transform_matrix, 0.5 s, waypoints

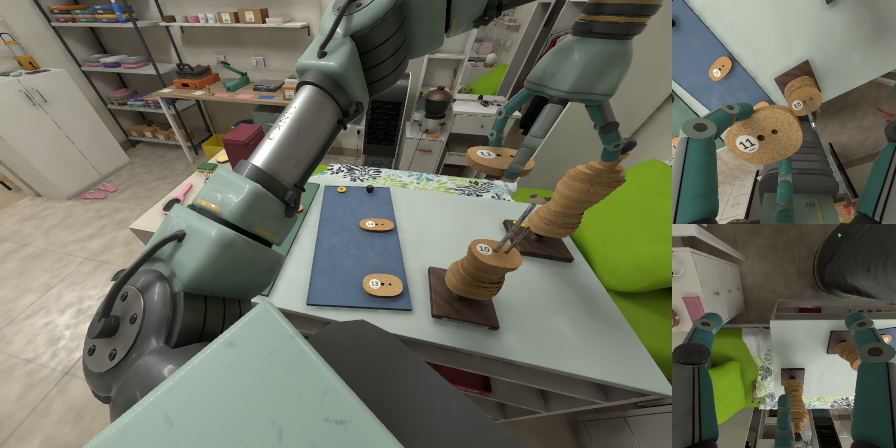R 465 -369 431, 0 0 -100, 0 100 0, 142, tips 0 -82 147, 71 41 147, -71 41 147. L 524 62 363, -1 2 -100, 52 -85 -2, 123, tips 0 112 126, 42 -22 147, -43 -23 147. Base. Head 43 45. Camera 85 54 542, 51 48 -71, 68 -73 0
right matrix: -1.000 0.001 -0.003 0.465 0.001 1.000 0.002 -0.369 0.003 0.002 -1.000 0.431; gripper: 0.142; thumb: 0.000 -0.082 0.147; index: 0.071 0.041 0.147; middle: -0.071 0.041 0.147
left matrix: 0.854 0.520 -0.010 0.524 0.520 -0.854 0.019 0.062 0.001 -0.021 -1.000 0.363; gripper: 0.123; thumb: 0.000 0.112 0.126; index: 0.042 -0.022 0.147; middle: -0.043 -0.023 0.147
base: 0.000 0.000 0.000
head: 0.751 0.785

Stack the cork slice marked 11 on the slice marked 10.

right matrix: -1.000 0.001 -0.002 0.465 0.001 1.000 0.001 -0.369 0.002 0.001 -1.000 0.431
left matrix: 0.859 0.513 -0.008 0.507 0.513 -0.858 0.016 -0.019 0.001 -0.017 -1.000 0.350; gripper: 0.108; index: 0.018 -0.020 0.143; middle: -0.018 -0.020 0.143
